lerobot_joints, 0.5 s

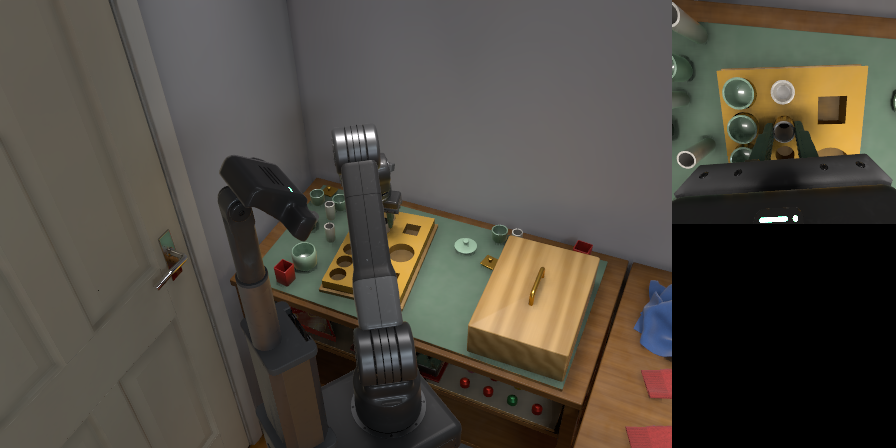R joints -66 58 70 -7 43 29, 390 545 82, 13 11 -99, 67 -74 1, 29. Torso joints 493. Base. Camera -374 -778 1445, 31 68 -66, 87 -49 -9
{"j1.pos": -66.1, "j2.pos": 58.4, "j3.pos": 70.1, "j4.pos": -6.5, "j5.pos": 42.8, "j6.pos": 28.5, "grip.pos": 26, "t1.pos": 492.5, "forward.pos": 0.0, "left.pos": 0.0, "turn_left.pos": 0.0}

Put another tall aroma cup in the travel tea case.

{"j1.pos": -66.1, "j2.pos": 57.6, "j3.pos": 70.3, "j4.pos": -6.5, "j5.pos": 43.4, "j6.pos": 28.4, "grip.pos": 42, "t1.pos": 492.6, "forward.pos": 0.2, "left.pos": 0.0, "turn_left.pos": 0.0}
